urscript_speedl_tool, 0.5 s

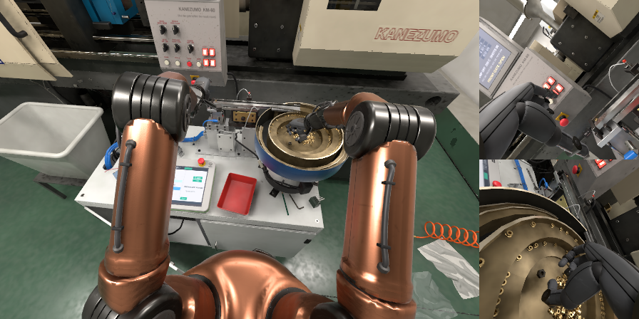R 221 579 556, 2 100 -1, -50 1 87, 15, tips 14 20 90, 14 59 91, 5 37 63, -9 34 55. L -122 452 681, 6 82 57, -9 57 -81, 61, tips 12 11 103, 13 -89 104, 5 -36 62, -8 -34 55. Camera 890, 0 79 61, 100 0 0

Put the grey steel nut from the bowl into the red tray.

speedl(in_tool([0.003, 0.003, 0.009, -0.01, 0.00, 0.00]), a=5) # right
rq_move(206) # right
set_thumb([0.000, 0.000, 0.000]) # right
set_index([0.000, 0.000, 0.000]) # right
set_middle([0.000, 0.000, 0.000]) # right
set_ring([0.000, 0.000, 0.000]) # right
speedl(in_tool([0.000, 0.000, 0.000, 0.00, 0.00, 0.00]), a=5) # left
rq_move(62) # left
set_thumb([0.000, 0.000, 0.000]) # left
set_index([0.000, 0.000, 0.000]) # left
set_middle([0.000, 0.000, 0.000]) # left
set_ring([0.000, 0.000, 0.000]) # left
